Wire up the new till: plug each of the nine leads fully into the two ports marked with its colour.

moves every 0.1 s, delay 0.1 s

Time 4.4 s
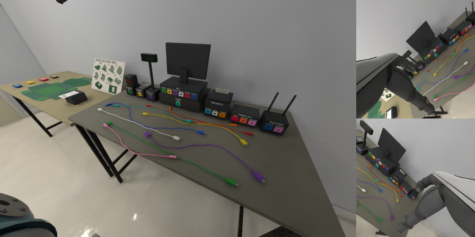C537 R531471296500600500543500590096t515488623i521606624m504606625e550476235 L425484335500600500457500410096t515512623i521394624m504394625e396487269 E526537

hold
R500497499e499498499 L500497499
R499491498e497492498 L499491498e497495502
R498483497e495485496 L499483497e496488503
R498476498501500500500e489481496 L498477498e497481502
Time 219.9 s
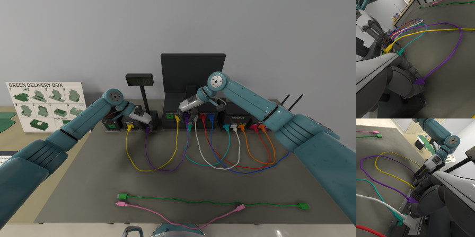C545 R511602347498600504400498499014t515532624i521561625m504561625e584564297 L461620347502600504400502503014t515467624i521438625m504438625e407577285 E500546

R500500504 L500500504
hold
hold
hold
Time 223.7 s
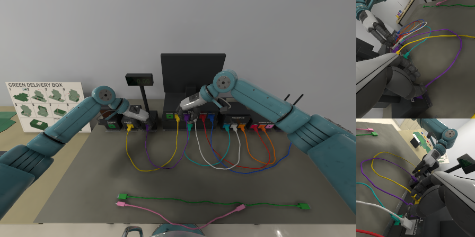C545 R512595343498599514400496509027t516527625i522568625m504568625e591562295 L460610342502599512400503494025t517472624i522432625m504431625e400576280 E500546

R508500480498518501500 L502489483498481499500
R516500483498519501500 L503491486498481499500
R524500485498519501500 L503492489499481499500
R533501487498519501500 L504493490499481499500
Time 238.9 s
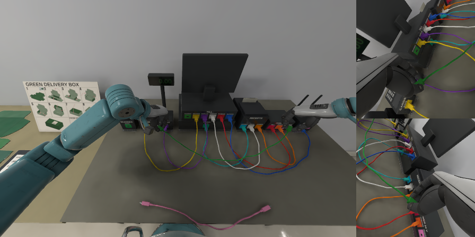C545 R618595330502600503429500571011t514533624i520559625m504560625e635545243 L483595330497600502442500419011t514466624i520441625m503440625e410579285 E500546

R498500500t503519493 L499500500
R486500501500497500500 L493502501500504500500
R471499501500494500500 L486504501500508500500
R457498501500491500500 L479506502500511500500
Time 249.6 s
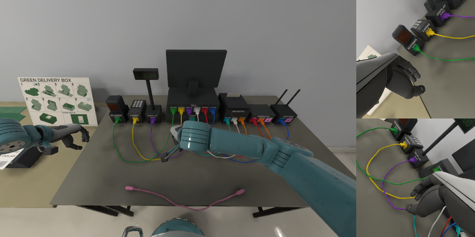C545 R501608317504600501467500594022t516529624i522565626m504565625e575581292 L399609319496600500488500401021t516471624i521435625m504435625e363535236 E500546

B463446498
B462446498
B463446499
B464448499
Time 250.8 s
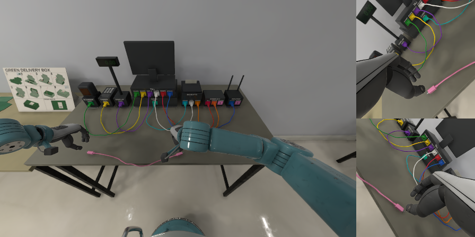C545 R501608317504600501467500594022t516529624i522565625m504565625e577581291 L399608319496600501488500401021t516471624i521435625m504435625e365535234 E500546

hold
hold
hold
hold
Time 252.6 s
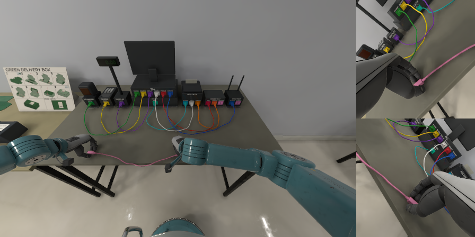C545 R502626317503600501466500594020t516529624i521564626m504564625e581588284 L399626319496600501488500401020t515471624i521436625m504437625e366548236 E500546

Rt499504500i500494500m500495500 Lt500495500i500505500m500505500
Rt499504500i500494500m500495500 Lt500495500i500504500m500505500
Rt500504500i500494500m500495500 Li500505500m500505500
Rt500499500m500499500 Li500505500m500503500
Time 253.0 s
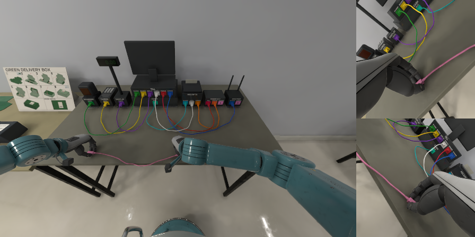C545 R502626317503600501466500594009t515534625i522558626m504558626e581588284 L399626319496600501488500401010t515466625i521441625m504442626e366548236 E500546

Rt501507498i499495498m500499499 Li500501499m500501499
R500500500t501514495i499492496m500497498 L500500500t500491497i500504498m500503498
R500497500t502520493i499489495m500495497 L500496500t501484494i500508496m500505497
R500491500 L500490500t502481493i499511496m500506497
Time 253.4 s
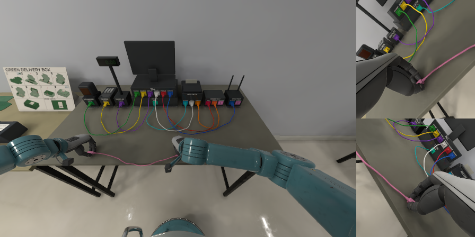C545 R502625317504600501466500594007t515535624i521556625m504557625e581588284 L399626318496600500488500401008t515465624i521442625m504443625e366548236 E500546

R499482501500499500500m500494498e499491508 L501480501500501500500m500507497
R498474502500498500500m500494498e498487511 L502471503500504500500t501483494
R495470506500494500500e497484513 L505468506500509500500
R491469510500489500500 L509470508500514500500i500511496
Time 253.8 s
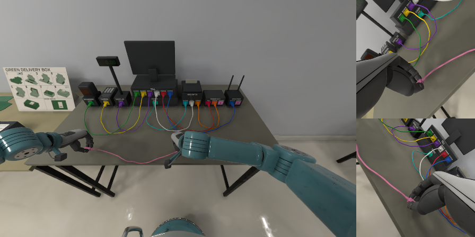C545 R501617317504600501464500593007t515535624i522556625m504557625e581585287 L400616319496600501484500401006t516464624i520443625m504444625e366543235 E500546

R489471512500486500500 L511474510500516500500
R488475513500486500500 L511478510500516500500
R488479513500486500500 L511480510500516500500
R489480513500485500500 L511480510500516500500
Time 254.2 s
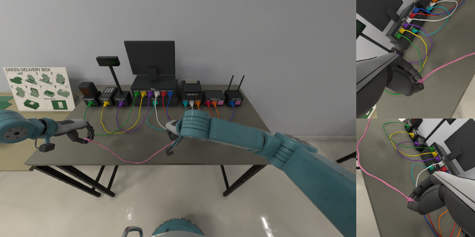C545 R497606322503600502446500584007t515535624i522556625m504557625e579577292 L404605323496600501462500407006t516464624i521443625m504444625e366544236 E500546

R489480512500485500500 L511480510500516500500
R489480512500486501500 L510482509500516500500
R490484510500489501500 L508485508500514500500
R493488508500492500500 L507488506500510500500
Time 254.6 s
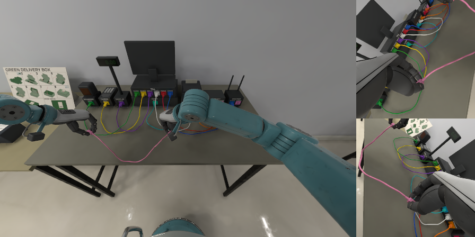C545 R492597328503600503430500571007t515535624i522556625m504557625e577571296 L409597327497600502442500419006t516464624i521443625m504444625e367552241 E500546

R497494505500495500500 L504493503500505500500
R499498501 L501498501500502500500
hold
hold
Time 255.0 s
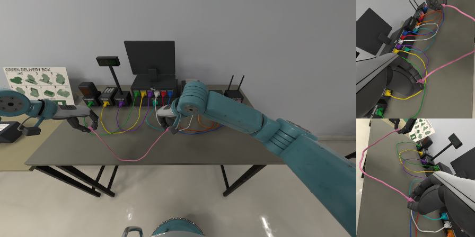C545 R491595329502600503425500567007t515535624i522556625m504557625e576568297 L410595329497600502436500423006t516464624i521443625m504444625e369555245 E500546

hold
hold
R500500501
hold
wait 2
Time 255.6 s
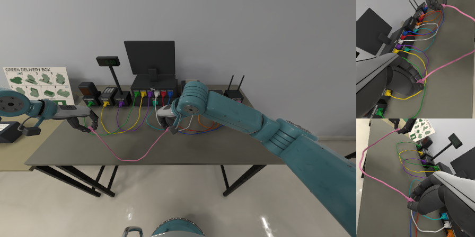C545 R491595329502600503426500567007t515535624i522556625m504557625e576569297 L410595329497600502436500423006t516464624i521443625m504444625e369555245 E500546

B502498500
B508493498
B517485496
R502501502500500500500 B525476495
B532468494
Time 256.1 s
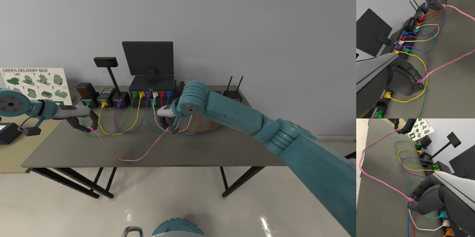C545 R491595330503600503426500567007t515535624i522556625m504557625e576569298 L410595329497600503436500423006t516464624i521443625m504444625e369555245 E500546

Rm501493497 B538463493
B542459492
B545456491
B546455490
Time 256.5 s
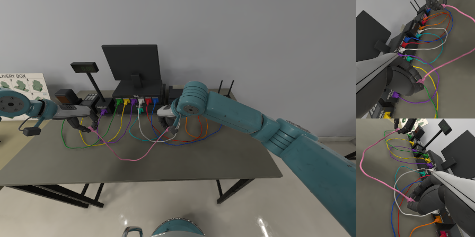C545 R491595329503600503426500567007t515535624i522556625m504557625e576568298 L410595329497600503436500423006t516464624i521443625m504444625e369555245 E500546

R500500500 B546455490
B543458491
B539462493
B534467494
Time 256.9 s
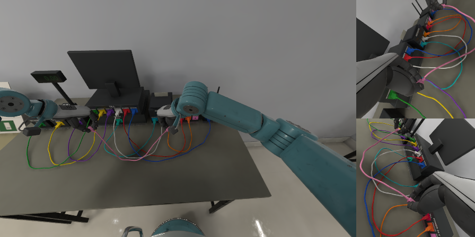C545 R490595329503600503425500567007t515535624i522556625m504557625e575568297 L410595329497600502436500423006t516464624i521443625m504444625e368555244 E500546

B528473494
B520480495
B512488497
hold
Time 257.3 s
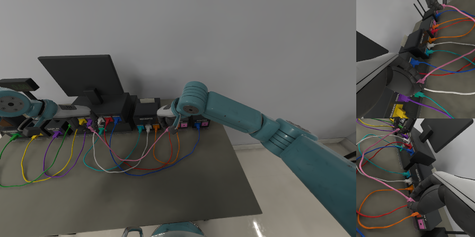C545 R490595329502600503425500567007t515535624i522556625m504557625e575568297 L410595328497600502436500423006t516464624i521443625m504444625e368555244 E500546

hold
B500500500
hold
hold
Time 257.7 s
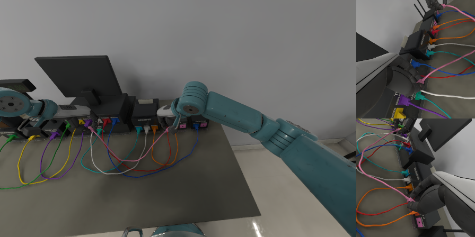C545 R491595329503600503425500567007t515535624i522556625m504557625e576569298 L410595329497600503436500423006t516464624i521443625m504444625e369555245 E500546

hold
hold
hold
R507502501500497500500 L514502501500503500500
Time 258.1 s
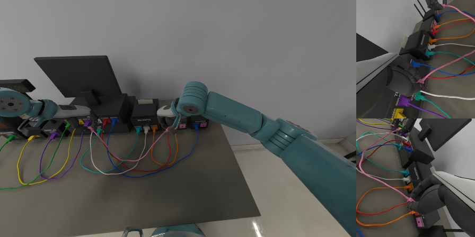C545 R490595329503600503425500567007t515535624i522556625m504557625e576569298 L410595329497600502436500423006t516464624i521443625m504444625e369555245 E500546

R514504502500493500500 L528504501500506500500
R521506503500490500500 L541506501500509500500
R525508503500489500500 L549507501500511500500
R526508503500488500500 L553508501500511500500
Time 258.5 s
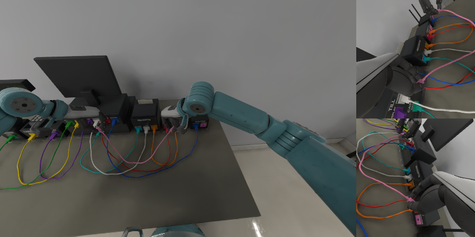C545 R496596330503600503420500560007t515535624i522556625m504557625e581569296 L420597329497600503430500428006t516464624i521443625m504444625e371561250 E500546

R526508503500487500500 L553507501500511500500
R527508503499487500500 L553507501500512500500
R527509503499488500500 L553508501500512500500
R527509504500488500500 L553508502500512500500
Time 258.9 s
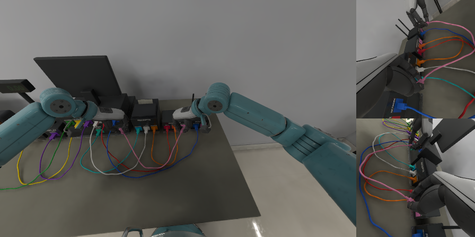C545 R507600331502600504410500544007t515535624i522556625m504557625e591569292 L443600330497600503419500441006t516464624i521443625m504444625e381571262 E500546

R526508504500487500500 L552508502500512499500
R526508504500487500500 L552508501500511499500
R526509504500488500500 L552508501500511500500
R526511504500488500500 L553508502501512500500
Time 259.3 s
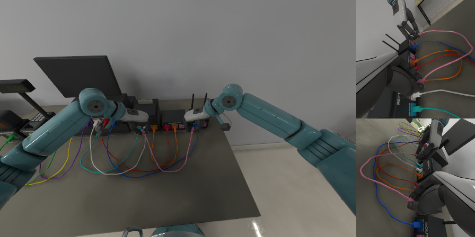C545 R518604333501600504404500527007t515535624i522556625m504557625e599569288 L466603330498600503410500456006t516464624i521443625m504444625e394578274 E500546

R525512505500487500500 L553509502501512500500
R524514508500487500500 L551511504500512499500
R522516510500487499500 L550514508500512499500
R519520514500488499500 L546520513500512500500
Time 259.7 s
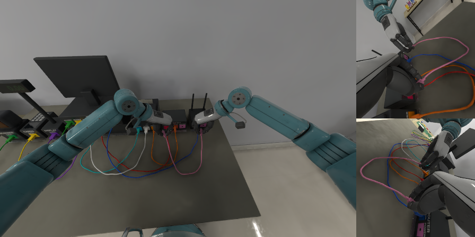C545 R529609335500600504400500508007t515535624i522556625m504557625e603570285 L488607331499600504404500473006t516464624i521443625m504444625e411581284 E500546

R516523518500489500500 L541523518501512500500
R510520520500492500500 L530522520501510499500
R504513519 L519517521501506499500
R500507515 L507511519
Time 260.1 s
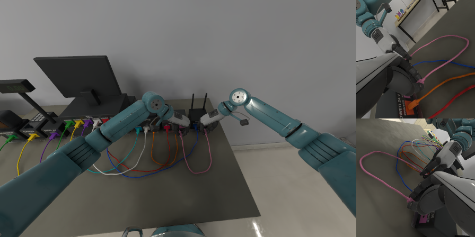C545 R535617342499600503400500493007t515535624i522556625m504557625e598571287 L505616338500600504401500490006t516464624i521443625m504444625e428581291 E500546

R499504511 L501506516500501500500
R499502506 L499503509
hold
L500500500
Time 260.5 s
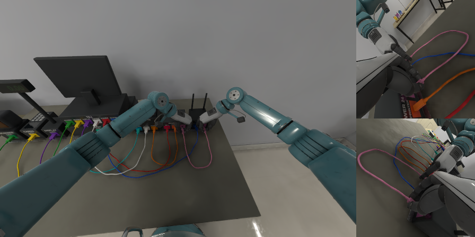C545 R535620347500600504400500492007t515535624i522556625m504557625e594571289 L507620345500600504400500492006t516464624i521443625m504444625e435579293 E500546

R500499500
R500500500500499500500 Lt500483494
R500500500
hold
hold
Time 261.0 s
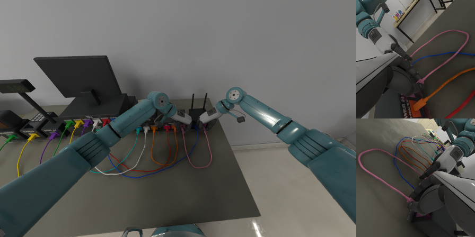C545 R535620347500600504400500491007t515535624i522556625m504557625e594571290 L507620345500600504400500492006t515464624i521443625m504444625e434579293 E500546

R501499503501501501500 L500499503499504499500
R501499506501502502500 L501499506498507498500
R501500506 L501499507498505498500
R500500505 L500500505
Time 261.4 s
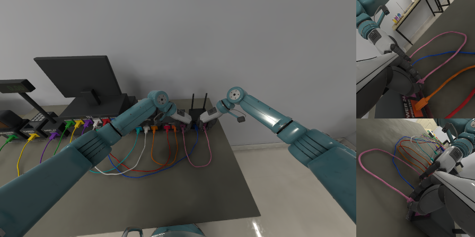C545 R536619349499600505400499493007t515535624i522556625m504557625e594571290 L507619346502600503400502497006t515464624i521443625m504444625e436578294 E500546

R500500504 L499500504
R500500504 L499500504
R500500503
hold
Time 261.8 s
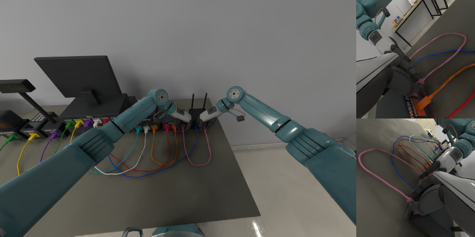C545 R536620350498600504400498493006t516535624i522556625m504557625e592571291 L507619348502600501400502499006t515464624i521443625m504444625e438576295 E500546

hold
R500500502
R501500504501499500500t502524490i498485494m500491495 L499501504501501500500t501477490i499516493m501509495
R501500506503495502500t502526489i498484493 L497501506503504499500t501475490i499517493m501510495
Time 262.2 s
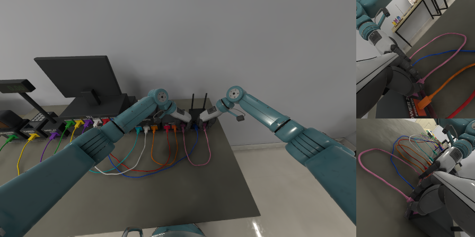C545 R536619350498600504400498493006t516535624i522556625m504557625e592571291 L507619348502600501400502499006t515464624i521443625m504444625e438576295 E500546

R502500508505493502500m500490495 L496501508505505499500t501474489
R503501510507495501500i499483493 L496501510506504499500i498517492
R503501512507497501500 L496501511506503500500
R503501512506499501500 L496501511506501500500
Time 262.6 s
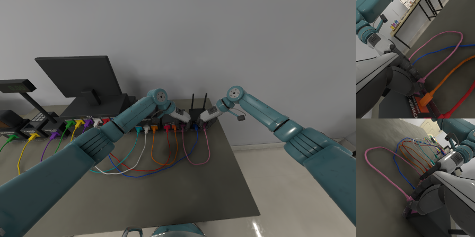C545 R536620352495599510401497484005t517537624i520558626m504557625e592571292 L507620350504600507400504506005t517464624i522443625m505444625e438576296 E500546

R503501513505500501500i499481492m501492496 L496502512505500500500
R504501514505501500500 L495503512504499500500t501475489i499517493
R504500514 L495502513
R504500513 L496502512
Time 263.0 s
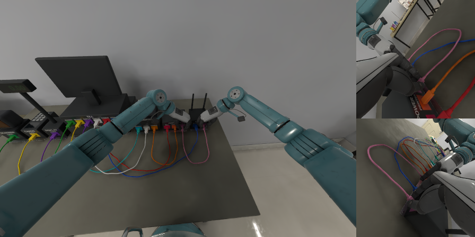C545 R536620353494599515402496482005t518538623i518559626m505558625e592572291 L506620351505599512400504508005t518463624i522442625m505443626e437577295 E500546

hold
hold
L495502511
hold
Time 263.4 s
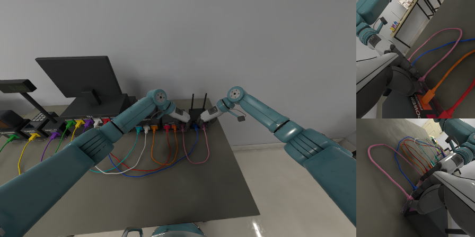C545 R536620354494599515402497482005t518538623i517559626m505558625e592572292 L506620351505599512400504508005t519462623i522441626m505443626e438577296 E500546

hold
R502500507501501500500t500512496i502489497m500495498e504496500 L497501506501499500500t499488496i499510497m500505498
R501500502t501500500i500499500m500499500 L499500501500500500500t500501500i500501500m500501500
R500500501500500500500t500499500i499501500m500501500 L500500501i500499500m500499500
Rt500499500i499501500m500502500 Lt500501500i500499500m500499500
